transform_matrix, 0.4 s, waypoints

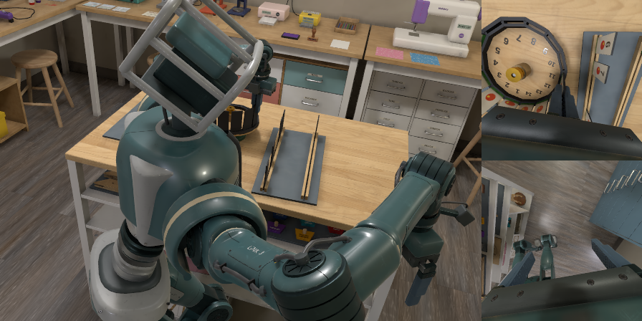R 343 -337 254, 0 0 -100, 0 -100 0, 110. L 388 525 132, 0 2 -100, 74 -67 -1, 3. Base. Camera -115 -772 835, 28 78 -55, 95 -29 7
right matrix: 1.000 0.000 0.000 0.343 0.000 -1.000 0.000 -0.337 0.000 0.000 -1.000 0.254; gripper: 0.110
left matrix: 0.672 0.740 0.002 0.388 0.740 -0.672 0.023 0.525 0.019 -0.014 -1.000 0.132; gripper: 0.003
base: 0.000 0.000 0.000

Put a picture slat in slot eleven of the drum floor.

left matrix: 0.675 0.737 0.003 0.388 0.737 -0.675 0.023 0.525 0.019 -0.013 -1.000 0.128; gripper: 0.000
